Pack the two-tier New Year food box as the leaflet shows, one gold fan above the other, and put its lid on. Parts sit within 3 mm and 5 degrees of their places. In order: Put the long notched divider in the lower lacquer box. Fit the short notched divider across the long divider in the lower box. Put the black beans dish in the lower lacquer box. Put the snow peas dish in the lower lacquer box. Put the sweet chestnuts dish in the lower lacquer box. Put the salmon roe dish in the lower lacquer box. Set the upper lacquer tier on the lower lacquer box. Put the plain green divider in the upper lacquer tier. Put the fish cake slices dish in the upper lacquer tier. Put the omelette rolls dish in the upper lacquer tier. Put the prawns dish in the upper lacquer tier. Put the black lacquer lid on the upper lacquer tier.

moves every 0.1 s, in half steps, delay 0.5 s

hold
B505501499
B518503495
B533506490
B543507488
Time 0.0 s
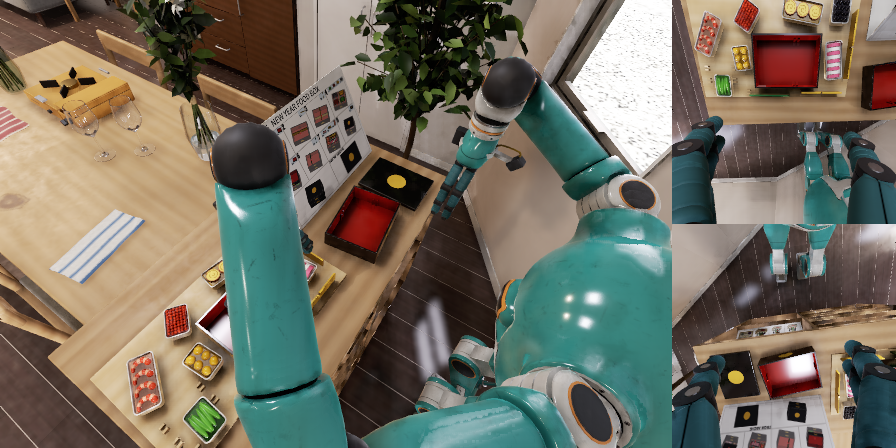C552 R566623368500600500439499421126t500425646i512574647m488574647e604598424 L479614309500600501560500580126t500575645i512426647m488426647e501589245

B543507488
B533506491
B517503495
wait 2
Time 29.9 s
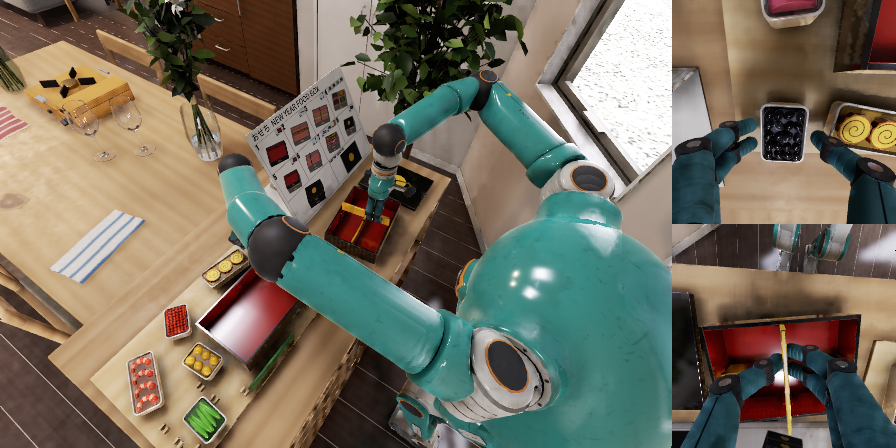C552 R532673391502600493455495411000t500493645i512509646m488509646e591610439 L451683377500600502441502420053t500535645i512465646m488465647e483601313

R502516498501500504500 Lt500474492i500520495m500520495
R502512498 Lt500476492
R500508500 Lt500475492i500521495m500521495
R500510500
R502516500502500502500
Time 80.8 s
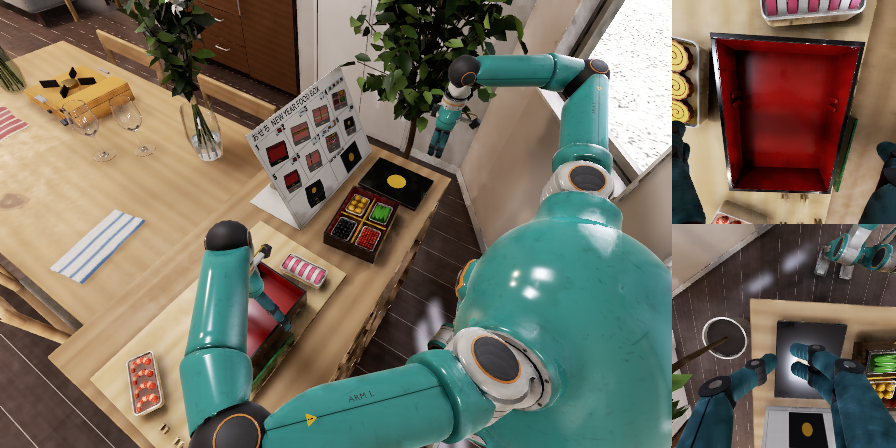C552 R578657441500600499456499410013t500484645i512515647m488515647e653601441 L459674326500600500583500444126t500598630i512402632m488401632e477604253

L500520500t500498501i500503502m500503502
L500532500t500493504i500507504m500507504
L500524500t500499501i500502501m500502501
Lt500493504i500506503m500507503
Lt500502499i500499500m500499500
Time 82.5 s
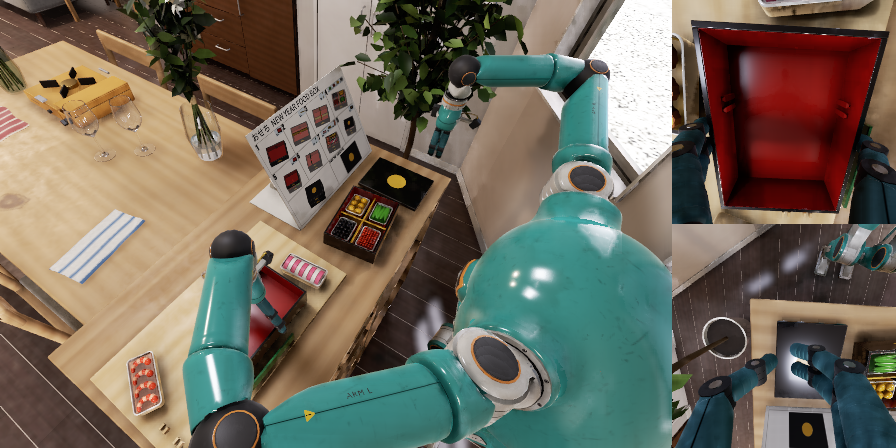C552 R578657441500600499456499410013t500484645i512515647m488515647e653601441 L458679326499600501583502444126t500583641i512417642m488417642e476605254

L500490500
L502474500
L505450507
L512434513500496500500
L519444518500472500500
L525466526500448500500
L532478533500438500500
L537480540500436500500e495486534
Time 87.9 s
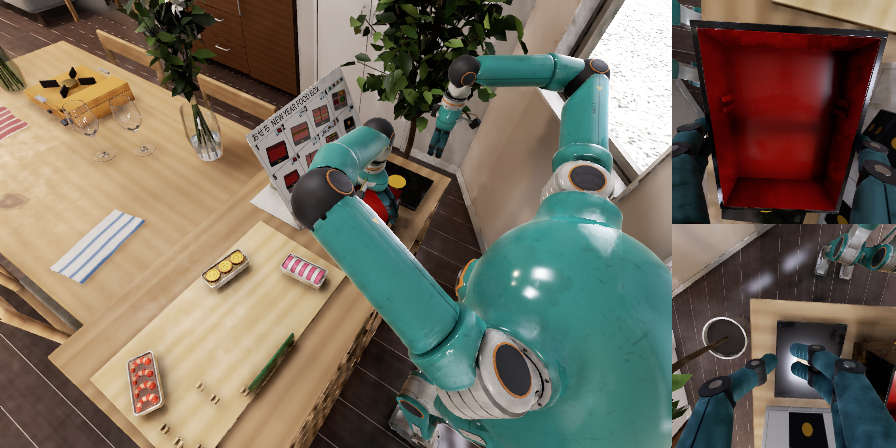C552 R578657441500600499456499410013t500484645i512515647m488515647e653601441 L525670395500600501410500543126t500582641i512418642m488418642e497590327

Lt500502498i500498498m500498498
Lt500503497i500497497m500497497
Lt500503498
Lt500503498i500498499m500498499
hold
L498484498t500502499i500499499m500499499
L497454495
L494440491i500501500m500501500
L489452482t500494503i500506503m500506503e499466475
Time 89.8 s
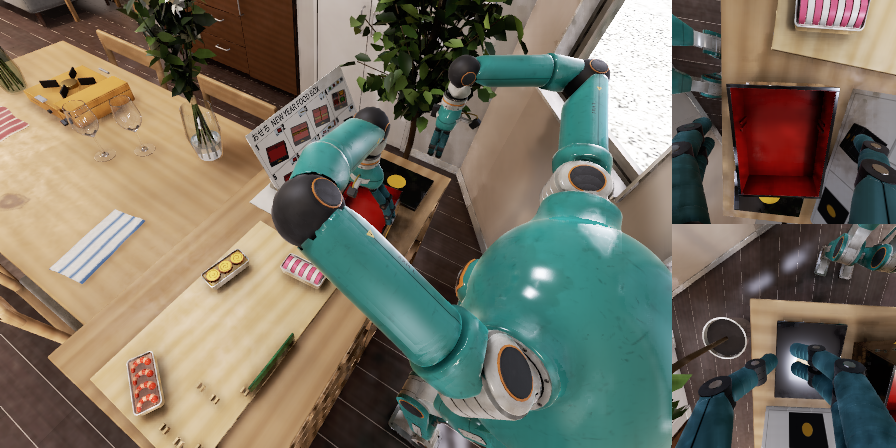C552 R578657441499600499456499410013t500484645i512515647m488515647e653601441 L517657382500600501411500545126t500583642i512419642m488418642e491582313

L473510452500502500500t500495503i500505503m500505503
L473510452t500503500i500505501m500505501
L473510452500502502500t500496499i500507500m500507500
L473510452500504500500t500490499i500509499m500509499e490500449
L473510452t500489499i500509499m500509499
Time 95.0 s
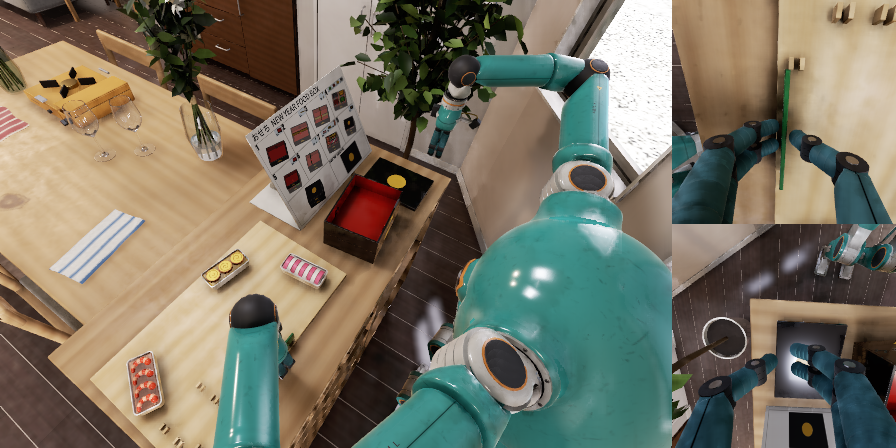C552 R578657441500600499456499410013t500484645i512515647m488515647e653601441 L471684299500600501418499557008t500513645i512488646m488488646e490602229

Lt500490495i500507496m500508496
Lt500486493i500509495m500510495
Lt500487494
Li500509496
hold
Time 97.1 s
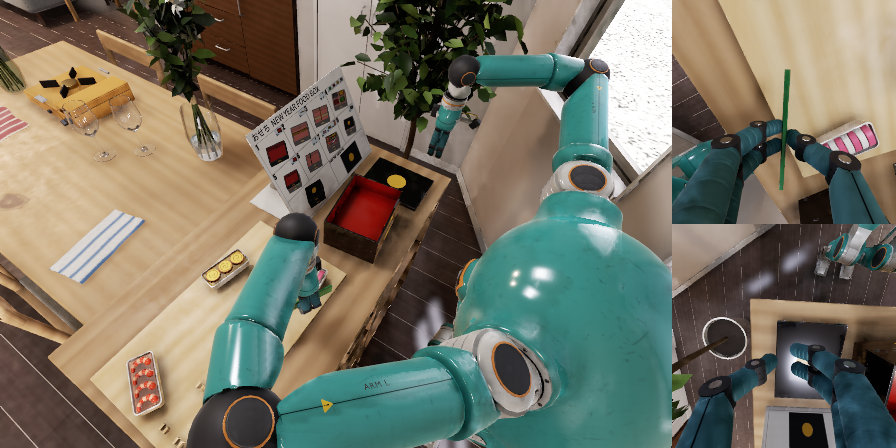C552 R578657441500600499456499410013t500484645i512515647m488515647e653601441 L490668333501600499459502591000t500509645i512492646m488492646e479589265

L562468608500546500500e541496612
L561478604500546500500e546504607
L554494595498544500500e548512597
L539516569500534500500
L523536539502520500500
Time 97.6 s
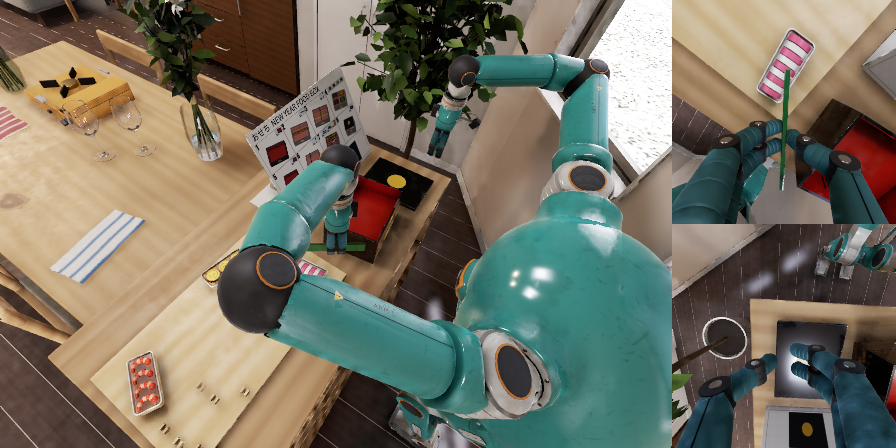C552 R578657441500600499456499410013t500484645i512515647m488515647e653601441 L507658363501600496505504600000t500509645i512492646m488492646e484584299

L507528514502508500500
hold
L500500500
hold
hold
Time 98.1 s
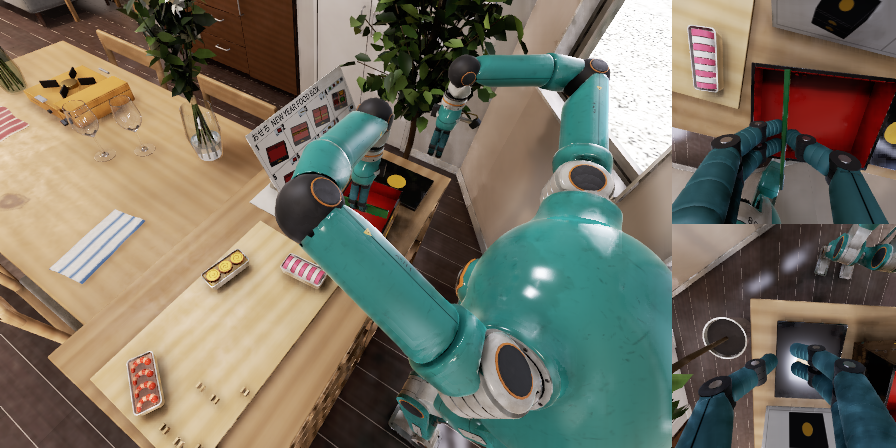C552 R578657442500600499456499410013t500484645i512515647m488515647e653601441 L521657387499600495541505591000t500509645i512492646m488492646e494588322

hold
hold
L498502500497502493500t500482491i500514494m500515493
L498506502496502489500t500478488i500518492m500518491
L498510502498500491500i500518491
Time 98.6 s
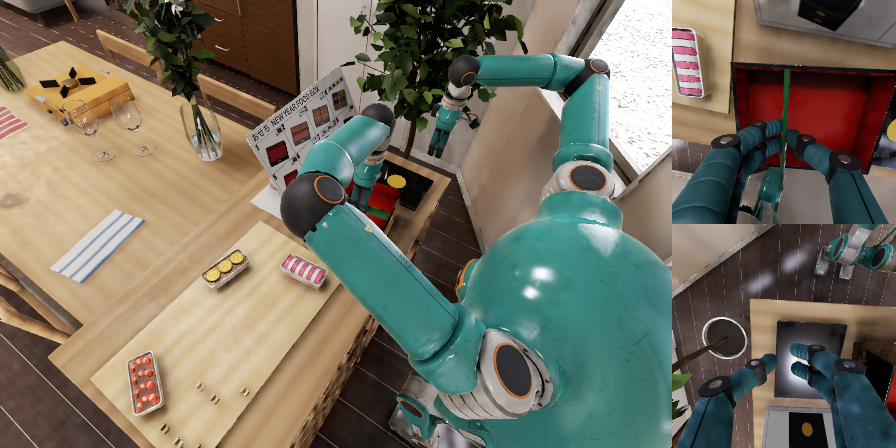C552 R578657441500600499456499410013t500484645i512515647m488515647e653601441 L522659388499600495543505590000t500509645i512492646m488492646e494588322

L500512500m500519491
L498508500
L496506501
L496508501
L498514500500500502500
L502516498503500507500
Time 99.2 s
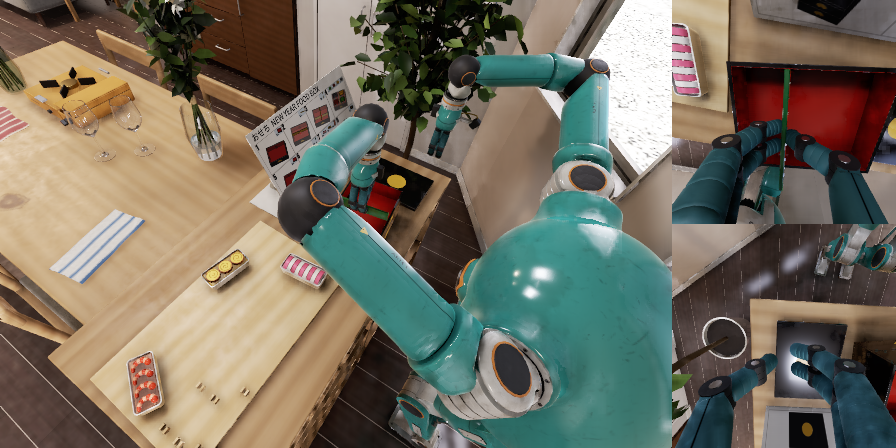C552 R578657441500600499456499410013t500484645i512515647m488515647e653601441 L521661388504600494544504590000t500508645i512492646m488492646e493591322

L504516499504500509500
L504514499503500507500
L502512500
L500510500
L500510500
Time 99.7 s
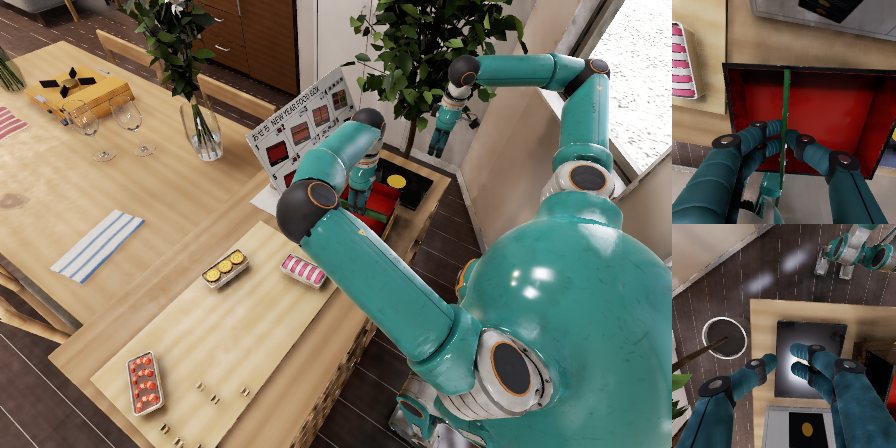C552 R578657441500600499456499410013t500484645i512515647m488515647e653601441 L521664388503600494544504590000t500508645i512492646m488493646e492592323

L500514500
L500522500
L502526498
L502522500
L500514500502500500500
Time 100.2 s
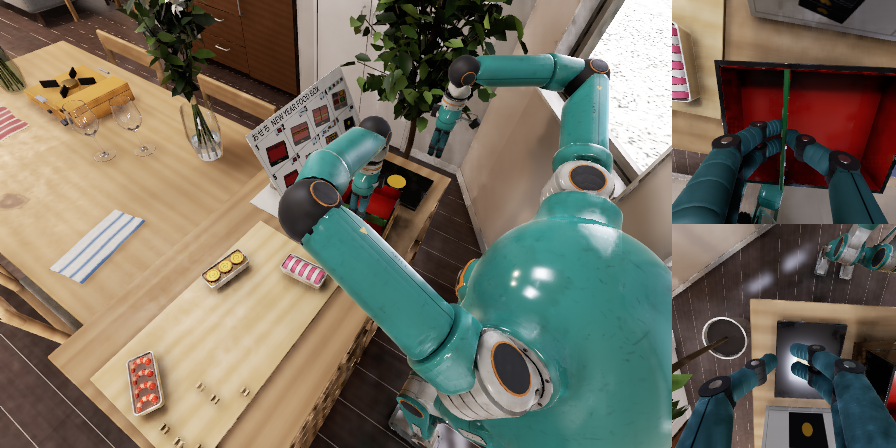C552 R578657441500600499456499410013t500484645i512515647m488515647e653601441 L521667388499600495544504590000t500508645i512492646m488493646e493592323

hold
hold
hold
hold
hold
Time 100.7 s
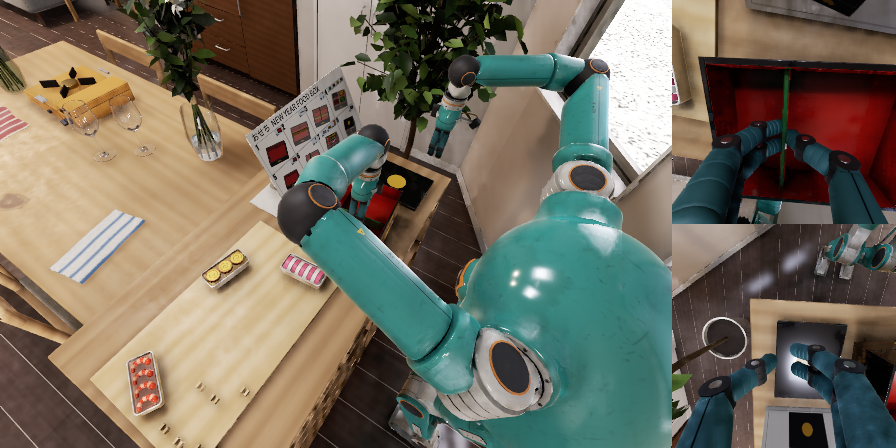C552 R578657441500600499456499410013t500484645i512515647m488515647e653601441 L521672388499600495544504590000t500508645i512492646m488493646e492595324

hold
Lt500489495i500509496m500510496
Lt500499500i500501500m500501500
Lt500501500i500499500m500499500
Lt500502500i500497500m500497500
Lt500503499i500497499m500496499
Lt500505500i500495500m500494500
Lm500496500
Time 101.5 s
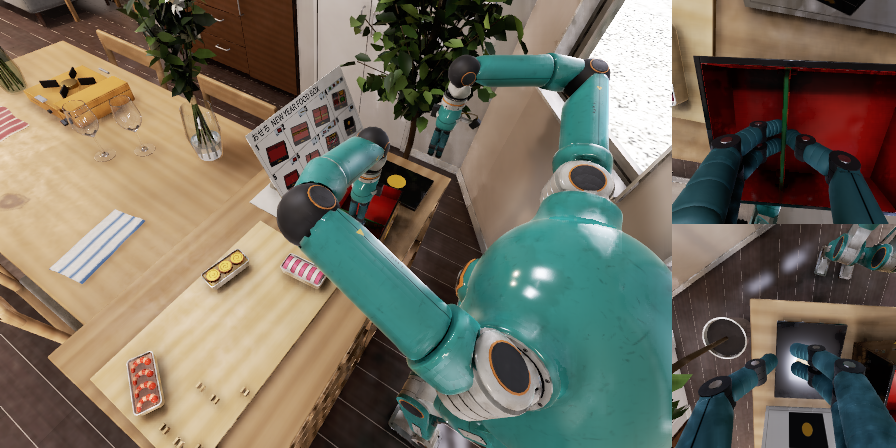C552 R578657441500600499456499410013t500484645i512515647m488515647e653601441 L521673388499600496544504590000t500509645i512492647m488492647e492595324

hold
L500484500
L496454497
L488438489t500503500i500497500m500497500
L476446479e491468465
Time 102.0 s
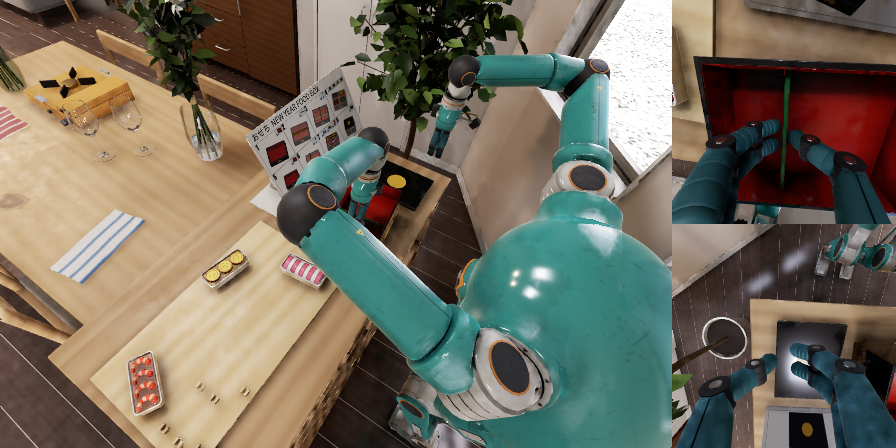C552 R578657441500600499456499410013t500484645i512515647m488515647e653601441 L521673388499600496544504590011t500515645i512486647m488486647e492595324

L464464466500502500500t500505500i500494500m500494500e480478455
L452480456t500504500i500496500e472486445
L441492447500502498500t500506500i500493500m500494500
L435502440502502498500t500505500i500495500
L430512435t500507500i500493500m500493500
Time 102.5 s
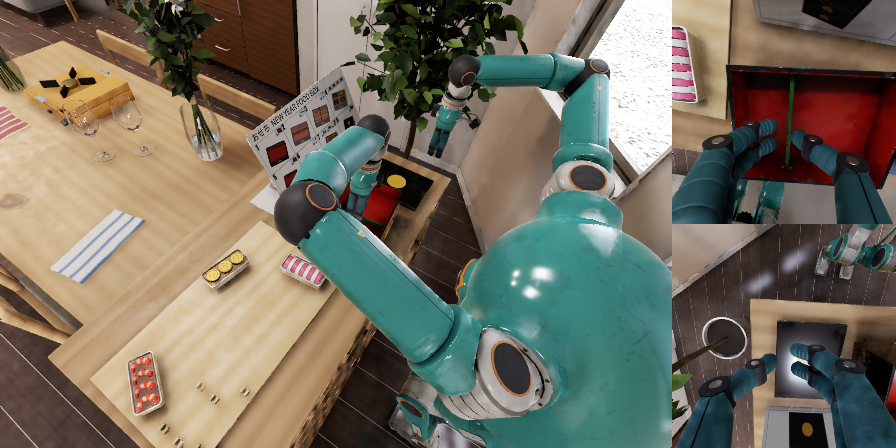C552 R578657441500600499456499410013t500484645i512515647m488515647e653601441 L518662386499600497544503590017t500518645i512484647m488484647e491589319

L428516434
L433522437500502500500t500507500i500493500m500493500
L440528443502502500500e481512433
L450534453t500507500i500493500m500493500
L462538466
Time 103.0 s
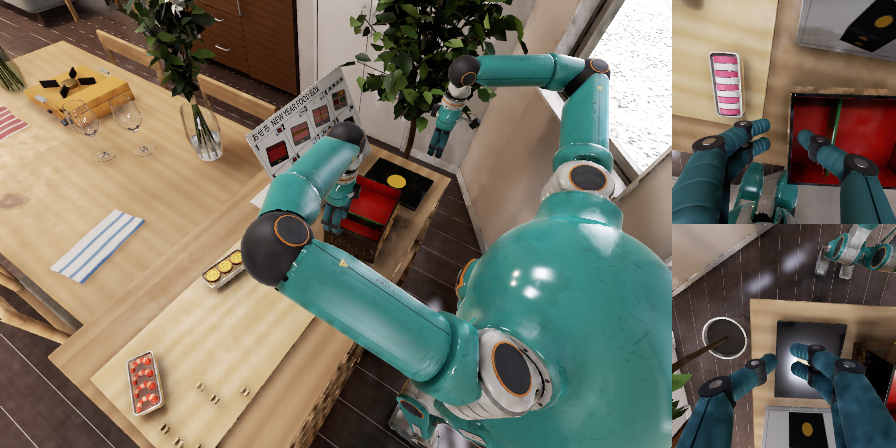C552 R578657441499600499456499410013t500484645i512515647m488515647e653601441 L504660372500600498545502589031t500525645i512476647m488477647e484588305

L472546476500500500500t500506500i500494500m500493500
L484552487
L493540493t500503500i500497500
L498518498
hold
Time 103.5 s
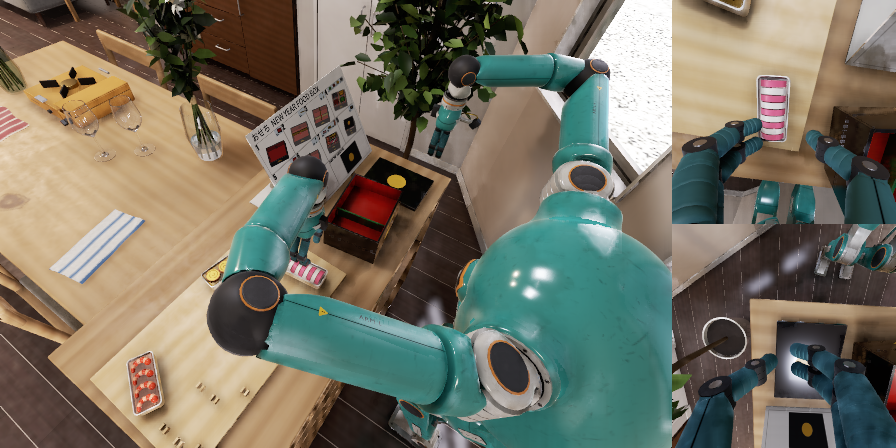C552 R578657441499600499456499410013t500484645i512515647m488515647e653601441 L487668356499600499546501589051t500535645i512467647m488467647e477594284

hold
hold
hold
hold
hold
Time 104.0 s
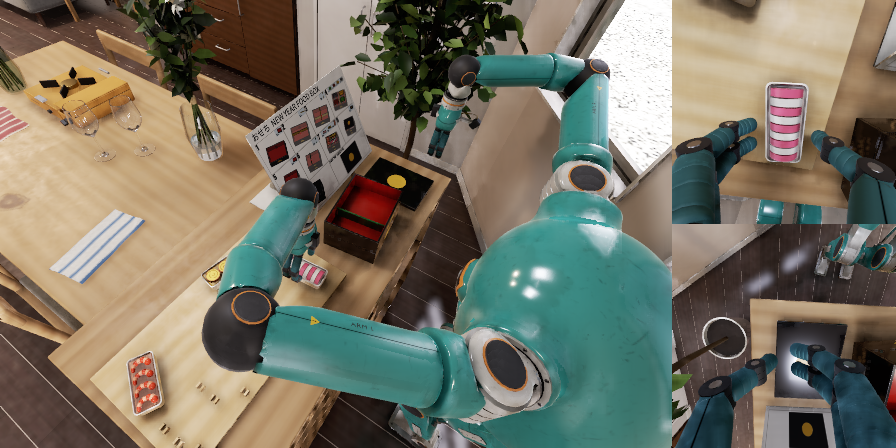C552 R578657441500600499456499410013t500484645i512515647m488515647e653601441 L485677354499600499546501589059t500539645i512463647m488462647e475597283

L500508500
L500518502
L500528502500502498500
L502534500
L502524498500500500500
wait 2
L500500500t500496500i500504500m500504500
Lt500490500i500505500m500510500
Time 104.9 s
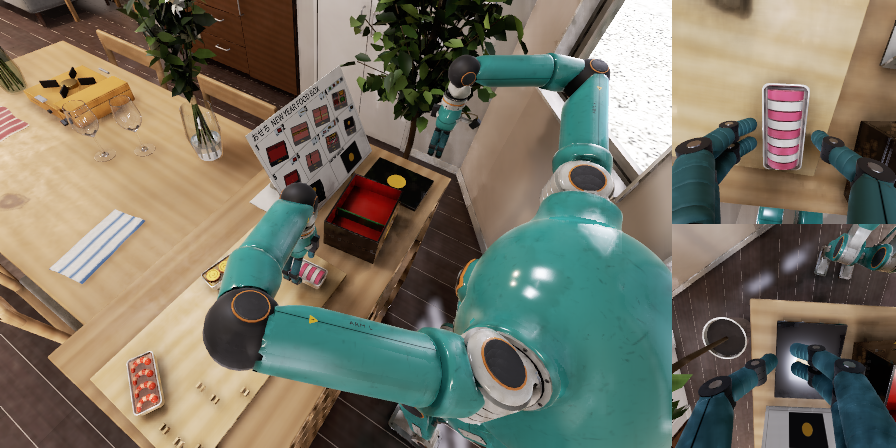C552 R578657441500600499456499410013t500484645i512515647m488515647e653601441 L485682354500600499547500588059t500539645i512463647m488462647e474600284

Lt500495500i500505500m500505500
Lt500495500i500505500m500506500
Lt500501500i500505500m500501500
Lt500496499i500502499m500503499
Lt500492499i500504499m500505499
Lt500489498i500506499m500507499
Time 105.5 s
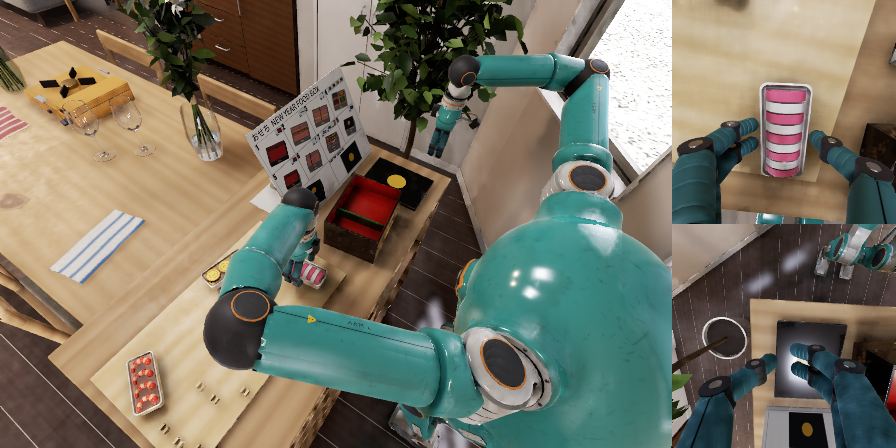C552 R578657441500600499456499410013t500484645i512515647m488515647e653601441 L485683354500600500547500589050t500534646i512466647m488467647e474601284

Li500506499m500507499
Li500507499m500508499
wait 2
L500488500e503488496
L500472500e505482497
L500448502e506474489
L502428502e510468492
L513408515500496500500
L529402528500488500500
L537428538500468500500
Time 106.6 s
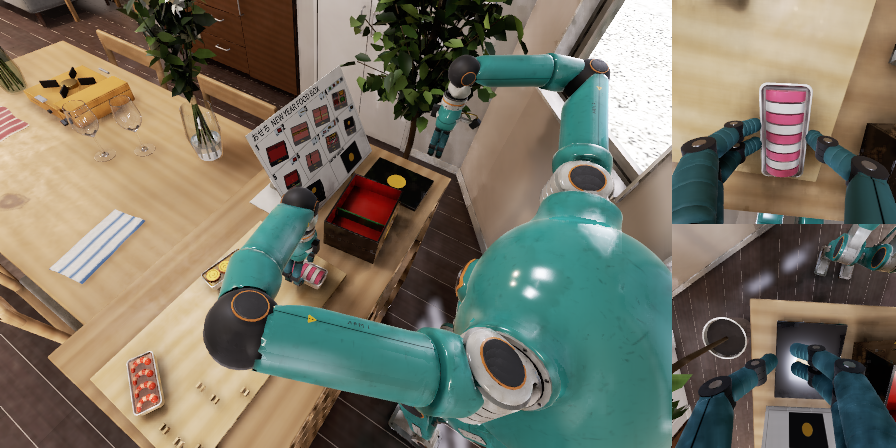C552 R578657441500600499456499410013t500484645i512515647m488515647e653601441 L485682354500600500546500589047t500533646i512468647m488468647e475599284

L542456543498448500500
L549474549498438500500e523472558
L556484554500438500500e528472563
L561492559500438500500
L563498560500436500500
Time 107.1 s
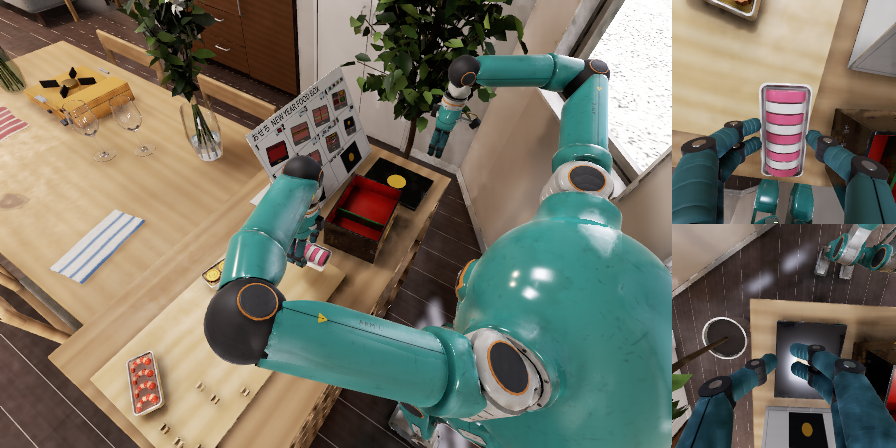C552 R578657441500600499456499410013t500484645i512515647m488515647e653601441 L489660359500600500540500592047t500533646i512468647m488468647e478589286

L563498564502436500500
L565500564500438500500
L572500570500440500500
L579500575500440500500e563490580
L573502572500438500500e567490573
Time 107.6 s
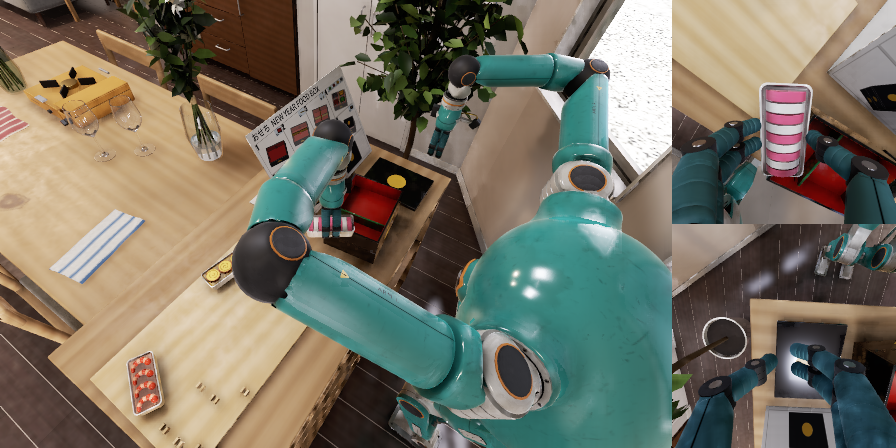C552 R578657441500600499456499410013t500484645i512515647m488515647e653601441 L504655373501600499483501599047t500533646i512468647m488468647e486583304

L561506559502440500500
L541510539502448500500
L522514521500460500500
L508508510500478500500
hold
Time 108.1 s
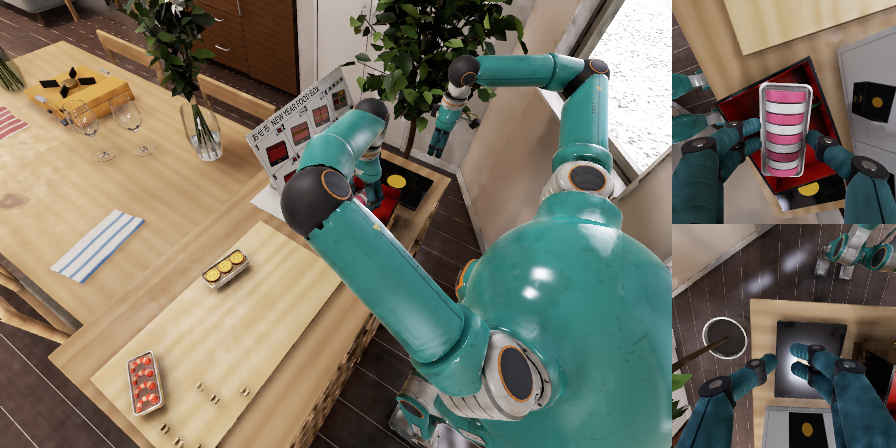C552 R578657441500600499456499410013t500484645i512515647m488515647e653601441 L524655393501600500431501573047t500533646i512468647m488468647e501581325

L500500500
hold
hold
hold
hold
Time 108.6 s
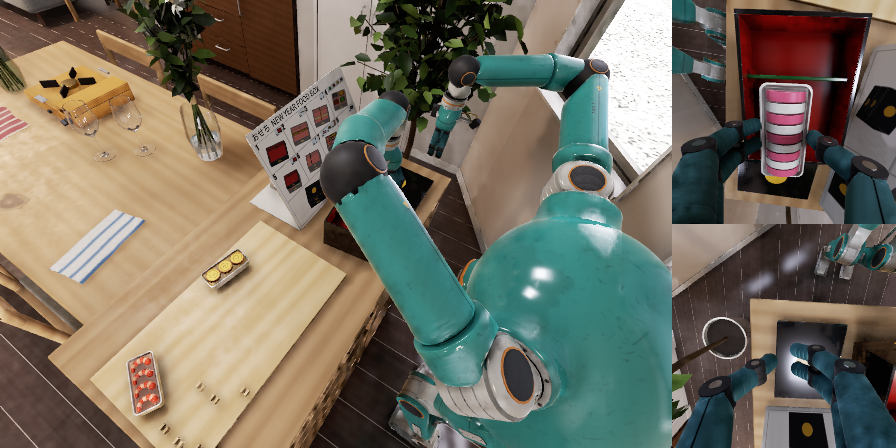C552 R578657441500600499456499410013t500484645i512515647m488515647e653601441 L532658400501600500410501544047t500533646i512468647m488468647e507581331

L500516500504500501500
L500536500506500501500
L500542500
L500538502
L502536500
L502536500t500493498i500505499m500506498
L500522500t500498500i500502500m500502500
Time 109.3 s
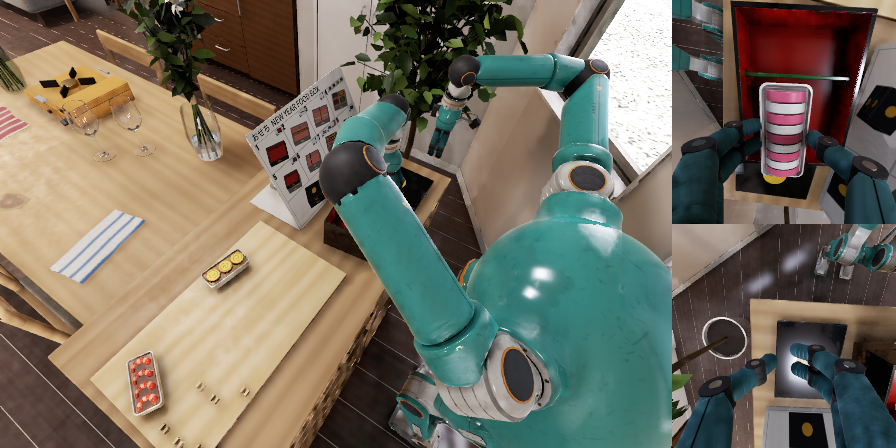C552 R578657441500600499456499410013t500484645i512515647m488515647e653601441 L532662401501600503410499544047t500533646i512468647m488468647e506583331

Lt500501500i500499500m500499500
Lt500502500i500498500m500498500
Lt500503500i500496500m500497500
Li500497500m500497500
Li500497500
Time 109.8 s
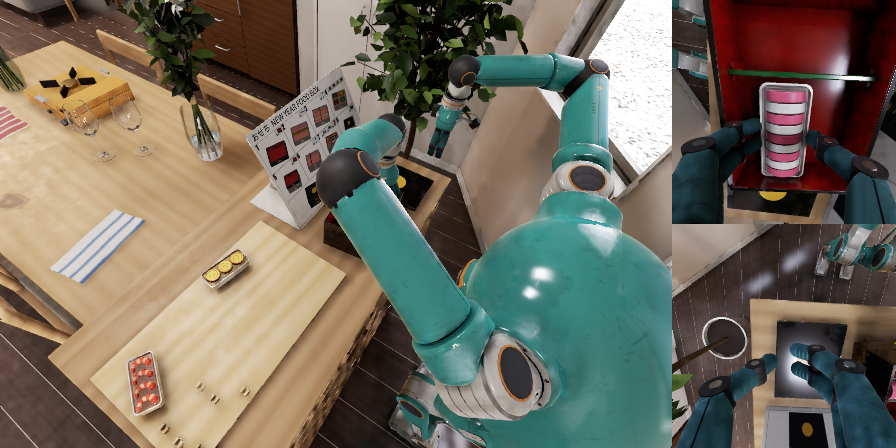C552 R578657441500600499456499410013t500484645i512515647m488515647e653601441 L532671401501600503410499544048t500533646i512468647m488468647e506587334

Li500497500
Lt500501500i500496500m500497500
L500498498495500493500m500497500
L500494500493500484500t500501500i500496500m500496500
L500494502492500480500i500496500
L498492502490500480500t500502500i500498500
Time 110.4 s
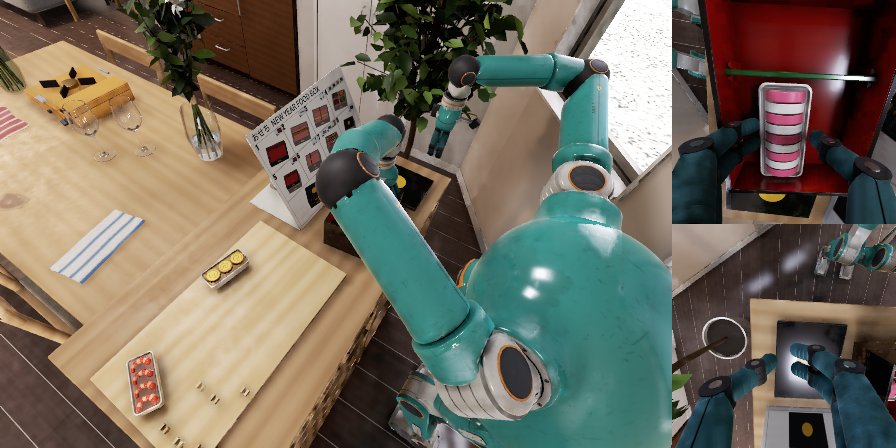C552 R578657441500600499456499410013t500484645i512515647m488515647e653601441 L531671401501600503410499544054t500536646i512465647m488465647e506587333

L496492499486500477500i500501500m500500499
L496492501485500474500i500501500m500501500
L498494502489500484500
L500498500
hold
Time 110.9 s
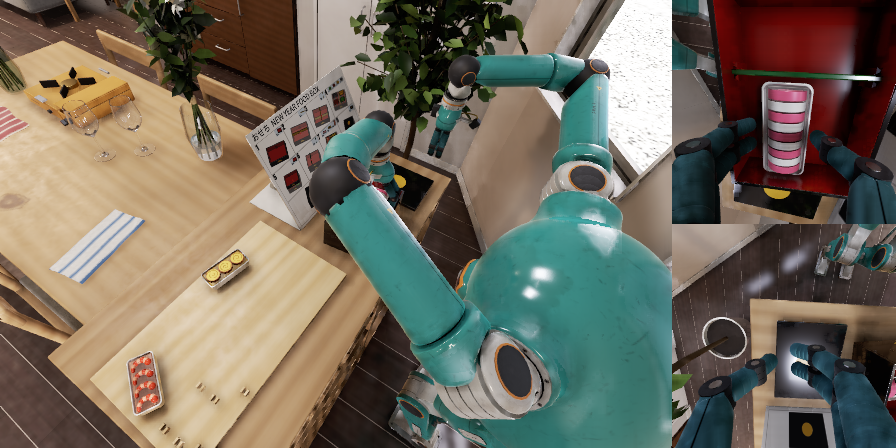C552 R578657441500600499456499410013t500484645i512515647m488515647e653601441 L532670401514599496411514543059t500538646i512461647m488461647e502592334

hold
hold
hold
hold
L498496502496500491500
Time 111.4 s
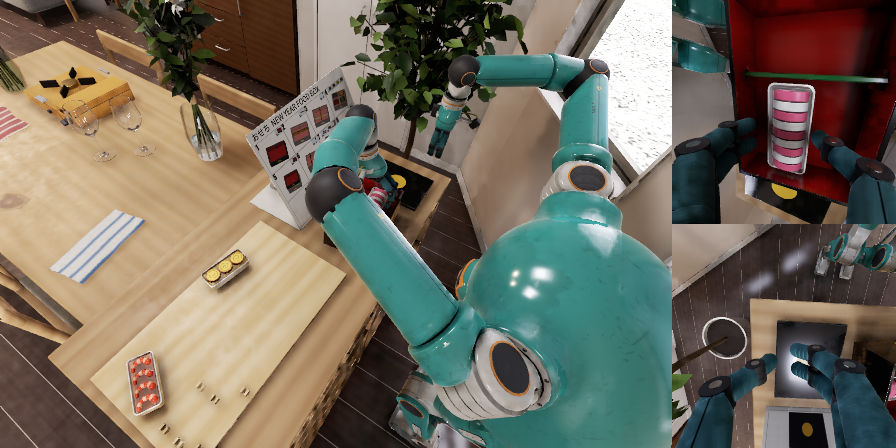C552 R578657441500600499456499410013t500484645i512515647m488515647e653601441 L531668401526596489414528542059t500539646i512462647m488462647e501597335

L498494502493502484500
L504496499494502489500
L514498493
L516500489
L516500491t500499500
L514500493
L511500494
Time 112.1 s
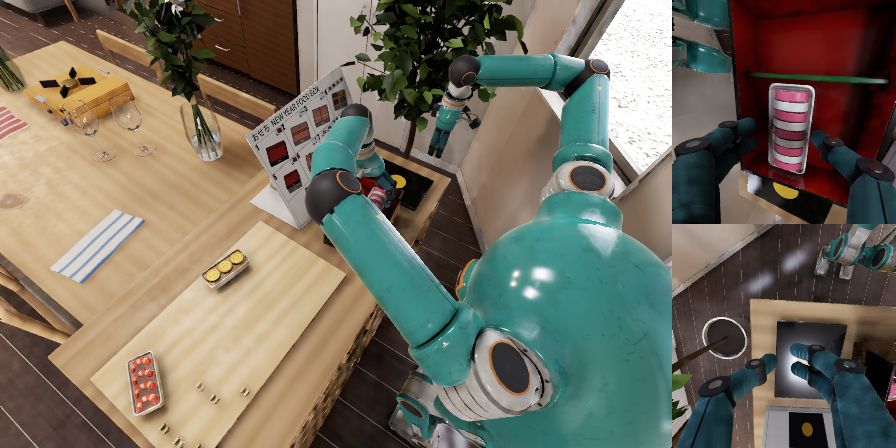C552 R578657441500600499456499410013t500484645i512515647m488515647e653601441 L531668401531594487415534541059t500539646i512462647m488462647e501599336

hold
L502500498
Lt500499499
hold
hold
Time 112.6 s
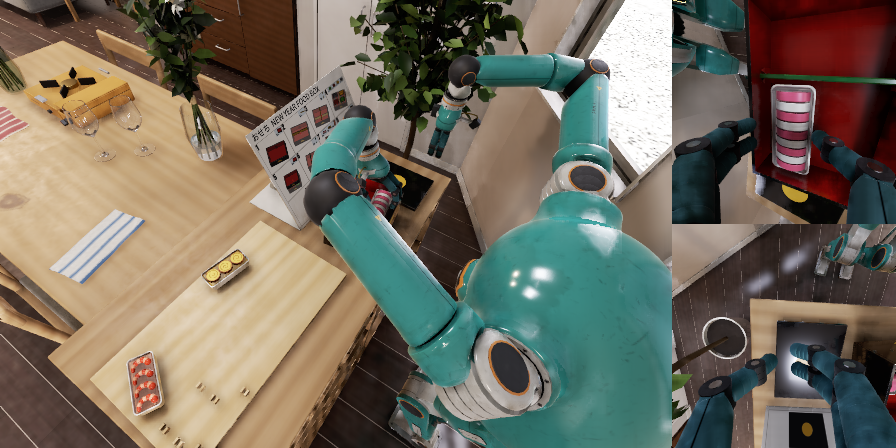C552 R578657441500600499456499410013t500484645i512515647m488515647e653601441 L535668398533593486416536541060t500539646i512462647m488462647e501598335

Lt500499500
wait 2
L498490500t500499500
L496476501
L488454498
L476440489500502502500
L440454474503506507500t500500501
L402480458506510509500e460476447
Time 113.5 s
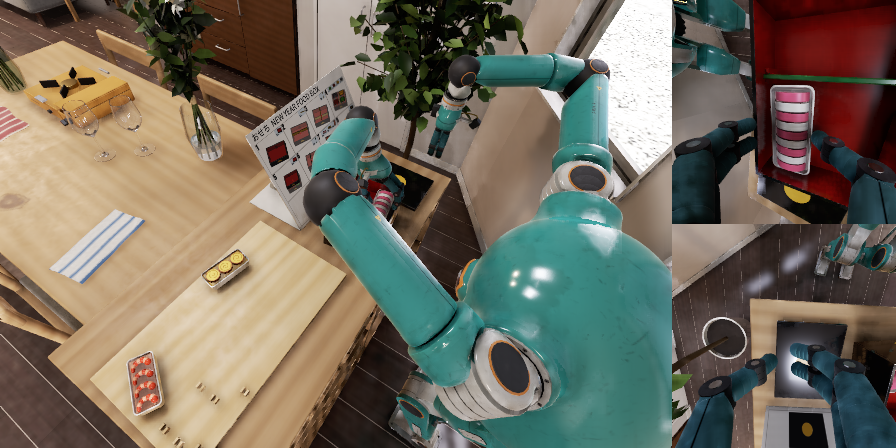C552 R578657441500600499456499410013t500484645i512515647m488515647e653601441 L536667398533593485416536541059t500538645i512462647m488462647e501598335

L384504448506510509500t500501500e451488439
L382518448506510509500e455496442
L384524448504510511500e459504443
L386522450506512511500
L386526450506512511500
